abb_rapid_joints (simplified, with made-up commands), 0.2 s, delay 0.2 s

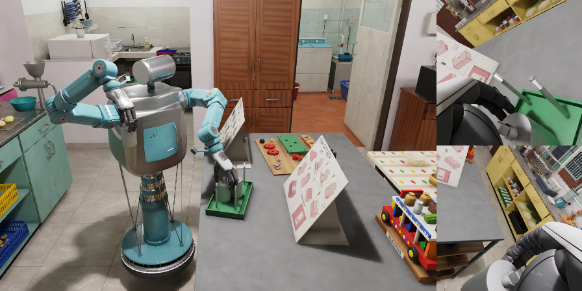R joints 142 60 -89 96 93 -96 37, 486 -332 395, 0 0 -100, 100 -1 0, 48, tips 14 13 125, 23 75 126, 6 75 126. L joints 114 -6 -122 55 86 -58 74, 664 -13 107, 0 0 -100, -99 -12 0, 69, tips 15 -5 125, 24 -89 126, 7 -89 126. Torso joints 265. Base. Camera 1625 -854 854, -70 59 -41, 65 76 -1
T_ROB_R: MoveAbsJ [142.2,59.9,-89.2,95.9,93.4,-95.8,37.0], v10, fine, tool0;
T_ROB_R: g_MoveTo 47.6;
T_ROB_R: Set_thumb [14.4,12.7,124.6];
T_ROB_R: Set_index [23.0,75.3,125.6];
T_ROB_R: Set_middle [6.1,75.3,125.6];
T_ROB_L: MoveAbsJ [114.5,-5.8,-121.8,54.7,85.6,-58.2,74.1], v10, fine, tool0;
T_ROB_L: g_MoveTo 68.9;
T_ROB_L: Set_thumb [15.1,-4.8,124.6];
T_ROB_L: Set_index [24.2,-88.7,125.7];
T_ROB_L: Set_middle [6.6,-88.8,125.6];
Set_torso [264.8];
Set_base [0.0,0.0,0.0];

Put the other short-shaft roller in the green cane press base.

T_ROB_R: MoveAbsJ [141.0,59.0,-88.8,96.5,94.0,-94.5,36.7], v30, fine, tool0;
T_ROB_R: g_MoveTo 32.8;
T_ROB_R: Set_thumb [17.2,47.7,116.6];
T_ROB_R: Set_index [21.0,58.3,121.6];
T_ROB_R: Set_middle [5.8,58.0,120.1];
T_ROB_L: MoveAbsJ [115.7,-5.2,-120.5,55.1,86.1,-59.5,73.0], v30, fine, tool0;
T_ROB_L: g_MoveTo 68.8;
T_ROB_L: Set_thumb [15.1,-4.9,124.6];
T_ROB_L: Set_index [24.2,-88.6,125.8];
T_ROB_L: Set_middle [6.5,-88.7,125.6];
Set_base [-0.1,0.1,0.0];
